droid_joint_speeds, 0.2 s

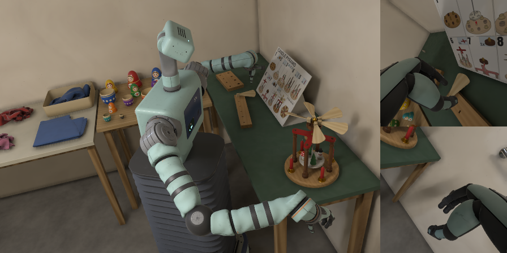R joints 45 50 -28 79 96 -77 -3, 574 -272 943, 0 0 -100, 72 70 0, 35, tips 12 15 104, 18 63 106, 4 63 105. L joints -32 59 40 116 80 -131 131, 189 643 975, -7 0 -100, 12 -99 -1, 14, tips 13 -21 104, 13 -59 105, 5 -36 62. Torso joints 297. Base. Camera 548 -1029 1897, -35 74 -57, 93 32 -16

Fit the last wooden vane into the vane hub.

[0.00, 0.00, 0.00, 0.00, 0.00, 0.00, 0.00, 0.56, 0.000, 0.000, 0.000, 0.000, 0.000, 0.000, 0.000, 0.000, 0.000, -0.15, -0.37, 0.08, -0.39, -0.61, 0.55, -0.41, 0.82, 0.000, 0.000, 0.000, 0.000, 0.000, 0.000, 0.000, 0.000, 0.000, 0.000, 0.000, 0.000, 0.00]
